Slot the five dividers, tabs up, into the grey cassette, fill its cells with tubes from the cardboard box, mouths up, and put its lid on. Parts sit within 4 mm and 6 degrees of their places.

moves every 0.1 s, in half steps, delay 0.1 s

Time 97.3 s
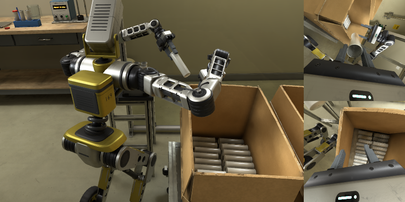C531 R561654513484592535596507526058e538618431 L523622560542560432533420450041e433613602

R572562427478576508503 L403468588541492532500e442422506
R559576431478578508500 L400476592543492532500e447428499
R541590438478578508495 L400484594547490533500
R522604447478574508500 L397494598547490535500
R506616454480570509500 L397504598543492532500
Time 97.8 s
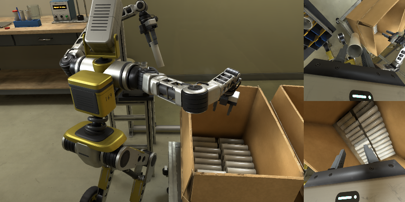C531 R577678493498598520583513446056e532611428 L492615588521593471559464428041e413590604

R492622464482568509500 L402518596538494529500e444476504
R485622469483564507500e531506520 L409526591532494524500e446486507
R481622470483560507500e538516527 L428526575523494518500e456496506
R479620472484560507497e545520534 L448520554516496513500
R479620472484562507500 L467512535510498510500
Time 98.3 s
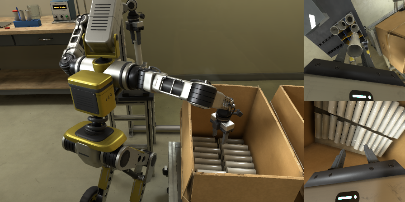C531 R573713483497600504536505407054e541613435 L470621609503600497567496426041e400587605

R478620474484560507500 L483506517507500505500
R479620480485552505500 L493504507
R482612485487542504500
R489590494493524503500
R493566503498508500503
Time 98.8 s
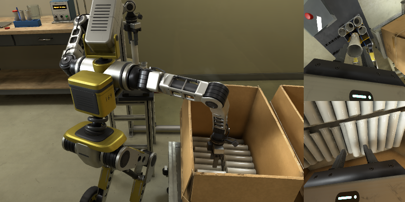C531 R568742478492600495495494400053e554622450 L468622612501600500567500426041e399588606

R497542506
R499522504500500500496
hold
R500502500
R500500500
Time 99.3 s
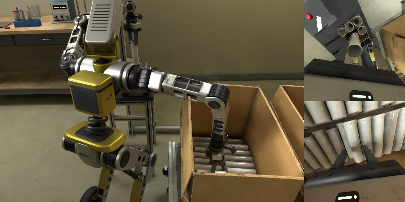C531 R568750479492600494493494400052e559629458 L468622612501600500567500426041e399588606

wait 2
R499516504 L500522488514500500500
R499532506 L500542476528498501500
R497534504 L502544480522500500500
R497526504 L504536491510500500500
R499522506 L502528498
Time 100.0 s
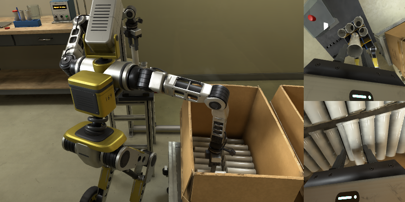C531 R567756480492600494493494400052e560634463 L468630608500599515568511427041e397588606

R501522508 L500518498502500500500
R499522504 L499510496
R499518504 L497506493496500497500
R500508502 L484510511482502485500
R500502500500500500476 L472518530472502475500
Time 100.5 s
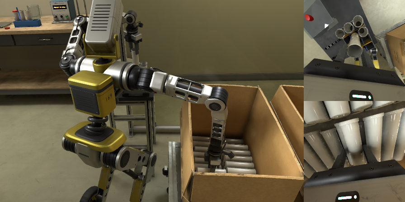C531 R567761481492600494493494400052e561637467 L468634607501599515568511427041e397590607

L478520522477500482500
R501500496 L493516507e479510504
R501502496 L496508499
R498498498 L492504499
R500478498 L500508500499500508500
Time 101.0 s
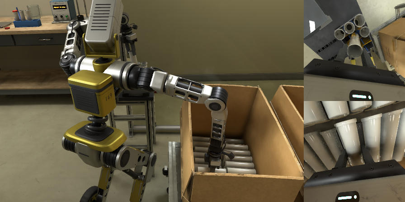C531 R567762481492600494493494400041e561637467 L463638611513599502568492427041e385596610

R503452494 L513514498501502516500
R506422491 L519518497500502520500
R506398489 L516522499501500518500
R508386489502494500500 L510536500
R511382496504484499500 L506552503499500504500
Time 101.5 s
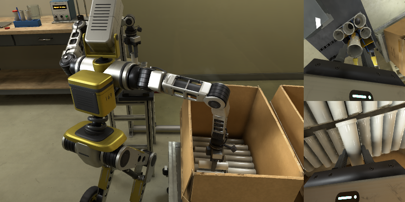C531 R568745479492600494493494400041e557625455 L467641611501600502568501426041e395596610

R515380509509466495500 L503560505
R519382522513450494500 L504562503
R521382528515440495500 L502556500e499520506
R521382530517436493500 L500548500
R521382530517436493500 L500534500
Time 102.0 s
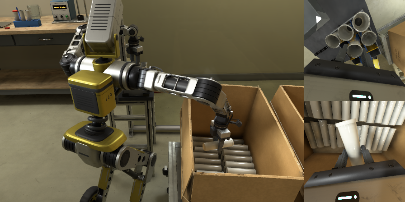C531 R573712482498600502529503404041e542610436 L468657612499600502568502426041e396602612

R521382532517436493500 L500520500
R516382537517434493500 L500508500
R506384544517432493500 L500502500500500500515
R491388553520428491500e490516490 L500500500500500500506
R474396565522428492500e501522496 L500496500
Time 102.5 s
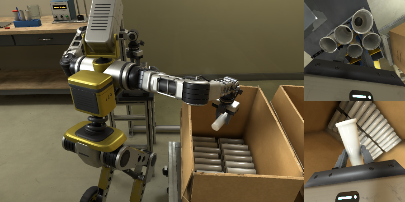C531 R577676493499598520583512446041e532608428 L468662612499600502567502426056e396605613

R458406574520430491500e513520504 L500476500
R445418582517432493500e528520515 L505452497498500498500
R432432585517434493500 L524434480491502492500
R426442586517438493500 L546428457482504489503
R426448584517442495500 L571446433471506481500e538494494
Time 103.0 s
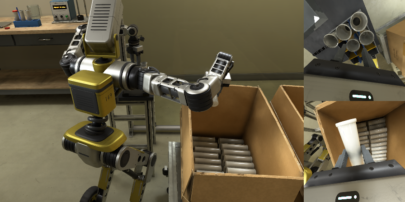C531 R564655512490594532600509504041e536612431 L470653610502600499567498426047e397601612

R430454577515448495500 L590466414464506473505e547508496
R443464561511460496500 L600474408461508471500
R458474543509470497500 L600474406459508470500
R477484526506482499500 L600474408459508470500
R487490514504490501500 L598472408461508471504e563540489
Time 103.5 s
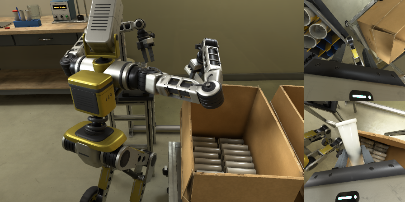C531 R546643531479591536588501548041e550617443 L497641585526589463555455430052e414607610

R495496505502496500500 L598472408461508471500e564536483
L598470408459508470500e563546479
L595470411459506470500e566552473
R500500500 L590472418462506473503e563548466
L573476434470506476500
